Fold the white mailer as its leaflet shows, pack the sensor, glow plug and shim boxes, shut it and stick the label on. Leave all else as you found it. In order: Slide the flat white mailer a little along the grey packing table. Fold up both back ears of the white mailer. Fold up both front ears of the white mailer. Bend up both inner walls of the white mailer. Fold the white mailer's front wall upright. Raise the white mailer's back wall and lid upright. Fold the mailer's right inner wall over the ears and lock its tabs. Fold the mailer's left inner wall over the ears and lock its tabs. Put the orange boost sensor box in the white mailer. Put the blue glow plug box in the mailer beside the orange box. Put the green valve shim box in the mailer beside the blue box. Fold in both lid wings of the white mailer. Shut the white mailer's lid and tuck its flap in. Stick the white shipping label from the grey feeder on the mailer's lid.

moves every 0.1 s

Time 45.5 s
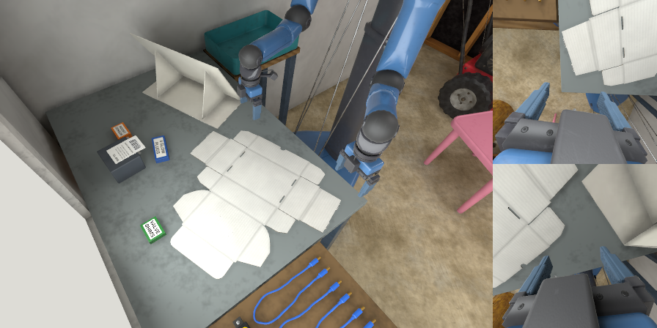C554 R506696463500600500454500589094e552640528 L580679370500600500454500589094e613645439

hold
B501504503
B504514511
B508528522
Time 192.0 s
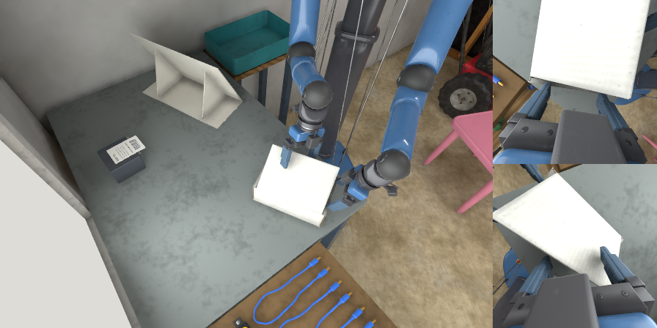C554 R543682389489596476411480460094e550647479 L572697368465592517543500590089e627635429

R497508497
R497513497
R497516498
R498514500
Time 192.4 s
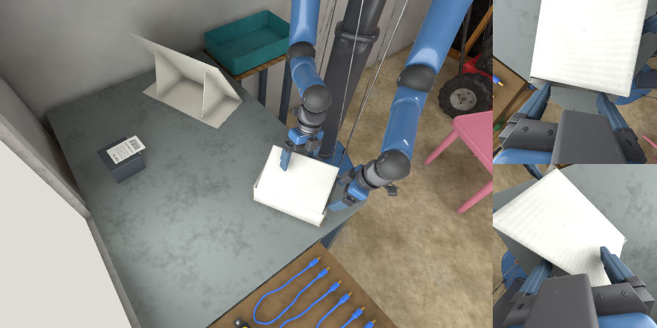C554 R543686390488596476411479460094e550647480 L572697368465592517543500590089e627635429

R500513502
R501512503
R501511504501501499500
R501511504
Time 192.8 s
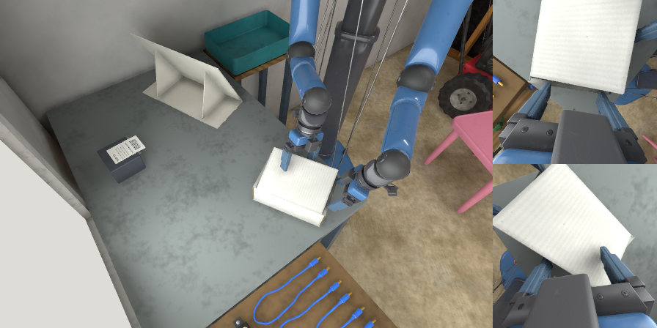C554 R544689392488596476411479460094e550649483 L572697368465592517543500590089e627636429

R501511503
R501511503
R503513507
R504515510
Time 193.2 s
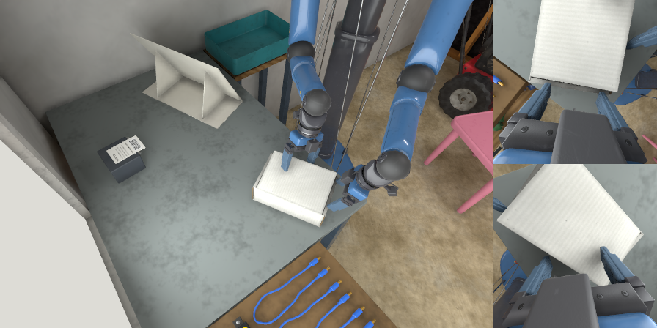C554 R545694395488596476411479460094e551650486 L572697368465592517543500590089e627636429

R502515507
R500514501
R499512498
R499509498
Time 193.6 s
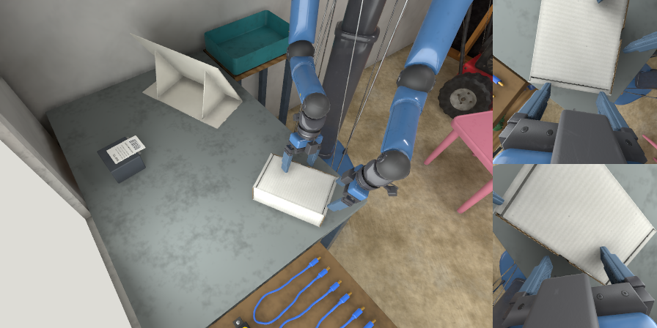C554 R546698396488596476411479460094e551651489 L572697368465592517543500590089e627635429

R499506498
hold
hold
R499497498 L499511501
R498488498501500499496 L500507501
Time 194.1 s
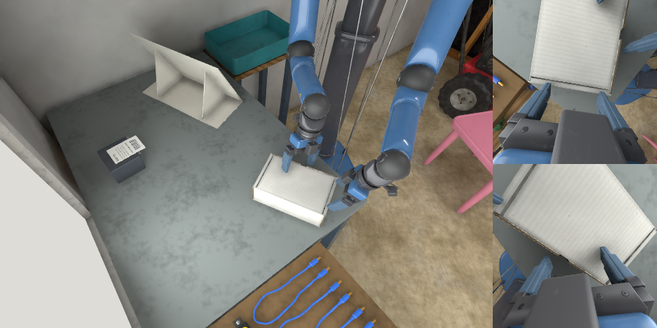C554 R546698397488596477411479460094e551651489 L572697368465592517543500590089e627636429

R492474498499500502500 L501497500
R484464501498500505485 L502486498499500499490
R474459506497501509500 L499472497497500500500
R465458509495501513489 L496465498496500501474
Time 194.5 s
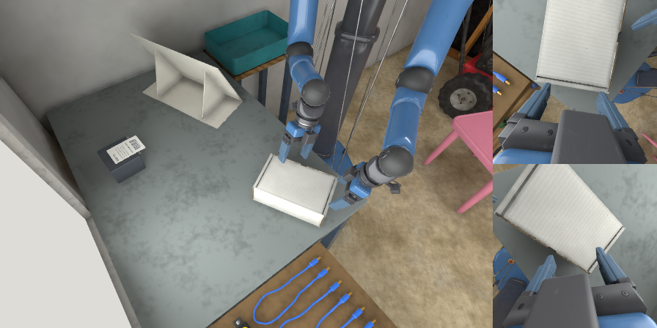C554 R540686396483595475412474461079e550651489 L572692367466593516543500590090e628637430

R460458510494501516500 L491464498496500501500
R457459509495502517489 L487464496495500501475
R456459508495502516500 L485463495495500502500
R456459507494501516489 L484463495495500502480
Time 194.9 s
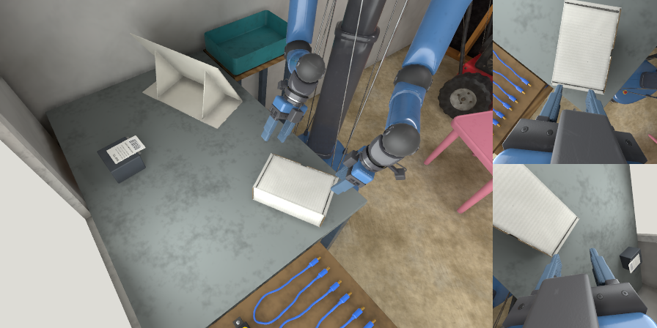C554 R520665401459585467421448467056e549651491 L567674365463593508543509590047e625635430

R456458508494501517500 L484463495495500502500
R457457509495502517489 L484464496495500502485
R460459510495502516500 L486467497495500502500
R463462509495501515496 L489473498496500502496
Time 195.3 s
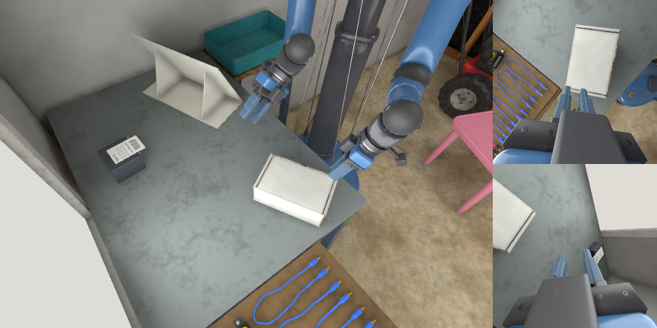C554 R503648404441571461434430472034e547651492 L561660363461592501542516589018e621632428

R472471506496501512500 L492480498
R482481503497501508500 L495488498498500501500
R492491501 L498495499
hold
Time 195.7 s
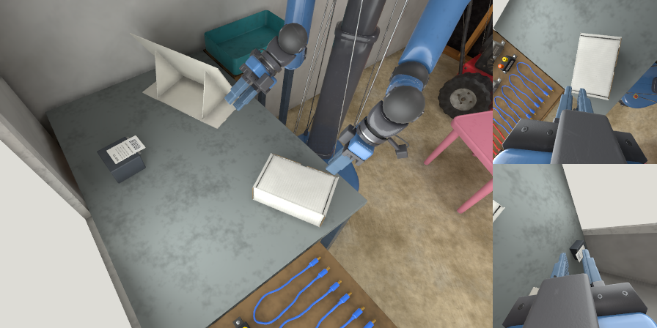C554 R492637406431559459445420477030e545651492 L558652363459591497542521588014e620631427

hold
R500500501
hold
B502502502
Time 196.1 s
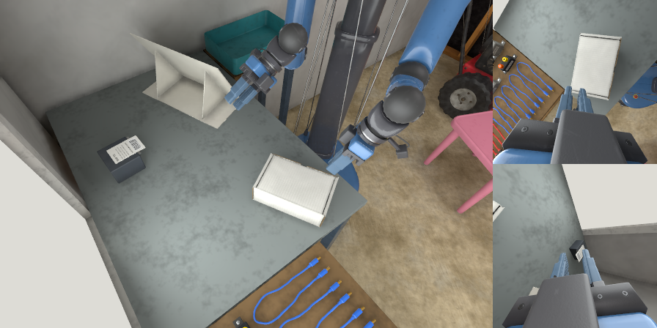C554 R492637407430559459445419477030e545651492 L558652363459591498542521588014e620631427

B506507508
B513513517
B520520525
B524526531
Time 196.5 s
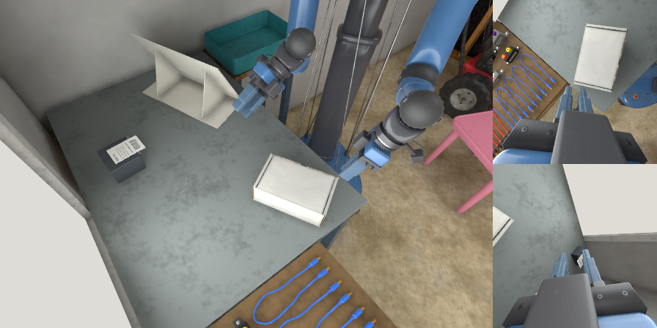C554 R498636399432559456446419476030e550652483 L565651357460591496539521590014e627631421

B527529535
B528530537
B527529536
B524526532
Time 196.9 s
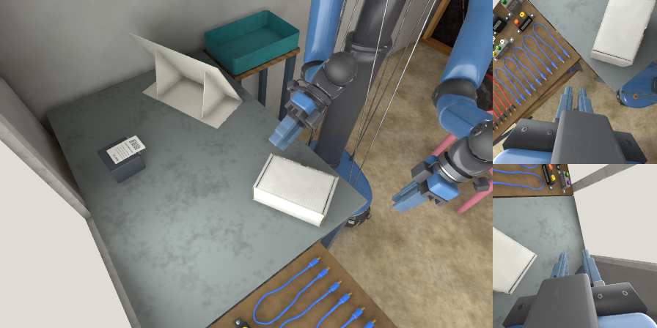C554 R524637367438559448450419469030e563651461 L596652334460591492527521594014e646631407

B519521527
B514515520
B508509512
hold
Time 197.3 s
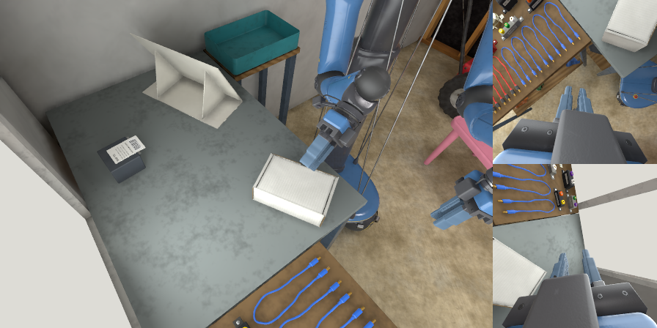C554 R539637353441559445452419465030e571651449 L613652325460591489521521596014e658631401

hold
hold
hold
L501500499
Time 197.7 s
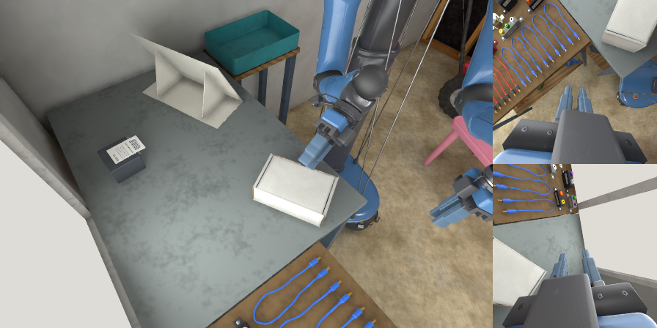C554 R537637354442559444452419466030e571651449 L611652326461591489521521595014e658631402

hold
hold
hold
hold
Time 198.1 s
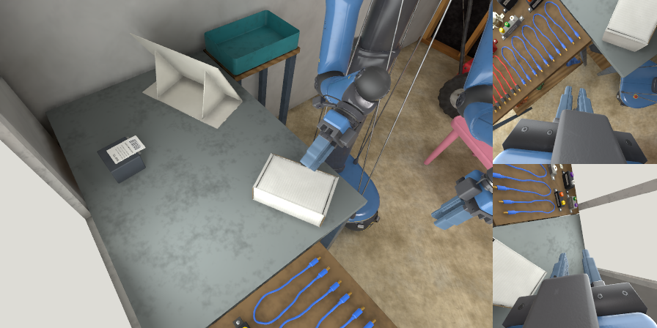C554 R538637353441559444452419465030e571652449 L612652325461591489521521596014e658631401

hold
L500500501
R500504500e500505500 L501505500e500505500
R501511500e500511500 L501511499e500511500
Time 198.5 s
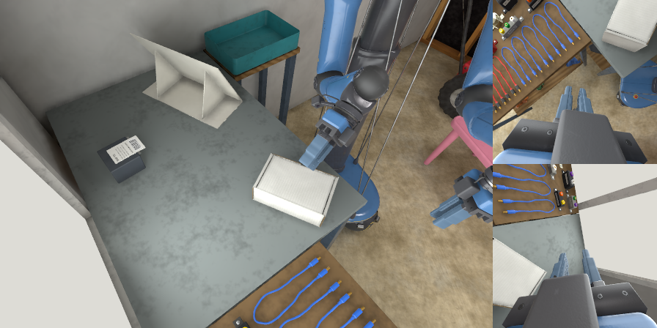C554 R538637354441559444452419466030e571652449 L612653326461591489521521595014e658631402

R501517500e500517500 L500517500e500517500
R500521500e500520501 L500521500e500520500
R499526500e500521503 L499525500e500522501
R500525500e500521503 L500524500e500521501
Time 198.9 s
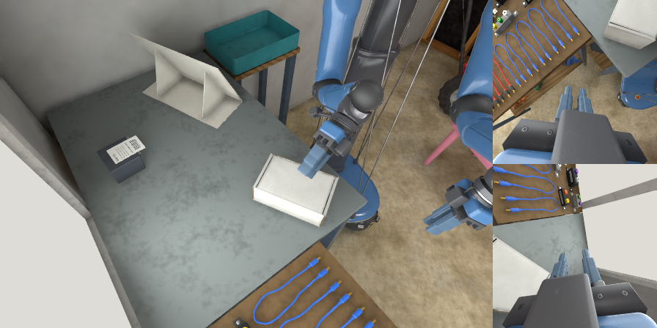C554 R538646354441559444452419466030e571661450 L612661325461591489521521596014e658640402

R500521500e500520501 L500521501e500521501
R500518500e500520500 L500519500e500520500
R500517500e500520499 L500518500e500520500
R500518500e500520499 L500518500e500520500
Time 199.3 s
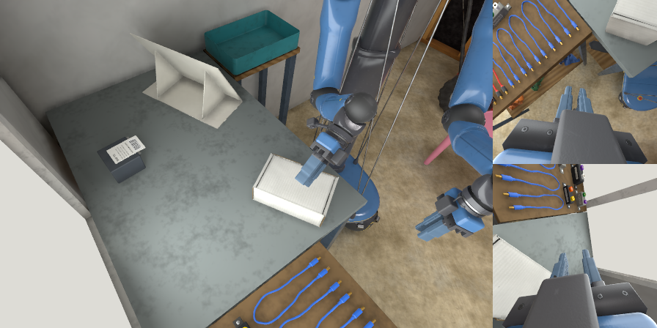C554 R538656354441559444452419466030e571670450 L612672325461591489521521596014e658649402

R500520501e500520500 L500519500e500520500
R500520501e500520500 L500519500e500520500
R500519500e500520499 L500519501e500520500
R500519500e500520500 L500520501e500520500
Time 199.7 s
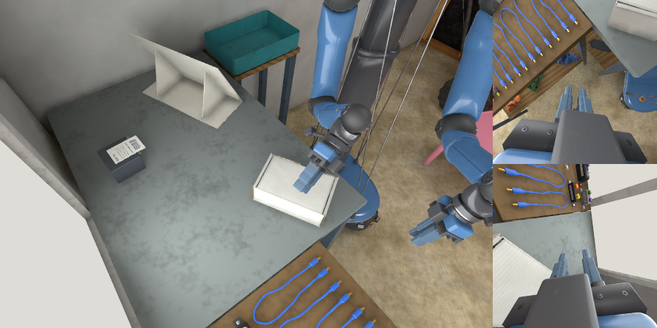C554 R538665354441559444452419466030e571679450 L612680325461591489521521596014e658658402

R500520500e500520500 L500520500e500520500
R500520500e500520500 L500520500e500520500
R500519500e500520500 L500519500e500520500
R500517500e500520499 L500517500e500519499
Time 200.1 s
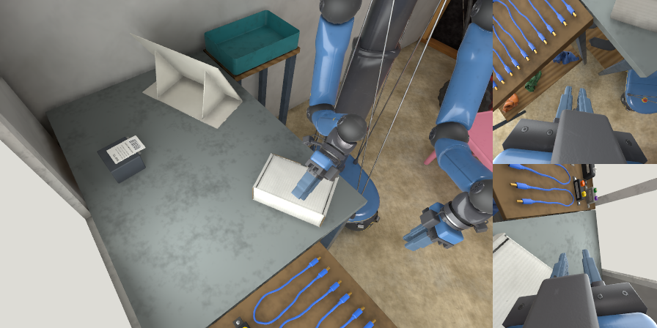C554 R538673353441559444452419466030e571688450 L612689325461591489521521596014e658667402

R500512501e500518496 L500512500e499518498
R501506501e500511497 L500506500e500510499
hold
R500500500
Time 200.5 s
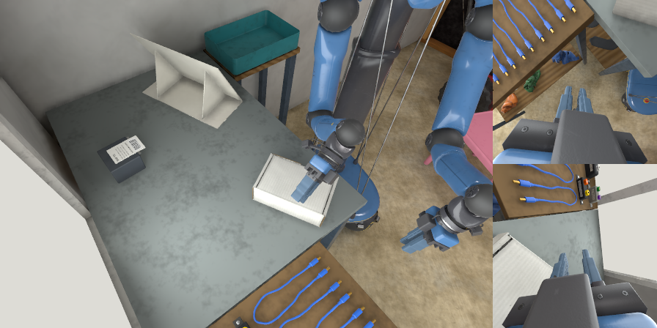C554 R538678353441559444452419466030e571693449 L612693325461591489521521595014e658672401

hold
hold
R499500501
R493501504500500501500
